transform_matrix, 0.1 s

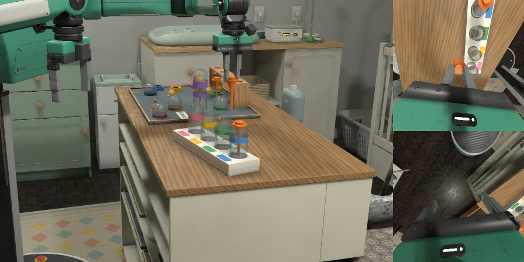R 421 -271 1097, 0 0 -100, 0 100 0, 110. L 671 198 1069, 0 0 -100, -78 -63 0, 23. Base. Camera 1116 -1316 1385, -33 90 -30, 94 35 1
right matrix: -1.000 0.000 -0.002 0.421 0.000 1.000 0.000 -0.271 0.002 0.000 -1.000 1.097; gripper: 0.110
left matrix: 0.631 -0.776 0.003 0.671 -0.776 -0.631 0.004 0.198 -0.002 -0.005 -1.000 1.069; gripper: 0.023
base: 0.000 0.000 0.000

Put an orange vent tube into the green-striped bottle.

right matrix: -1.000 0.000 -0.001 0.421 0.000 1.000 0.001 -0.272 0.001 0.001 -1.000 1.097
left matrix: 0.631 -0.776 0.004 0.676 -0.776 -0.631 0.002 0.144 0.001 -0.004 -1.000 1.080; gripper: 0.020
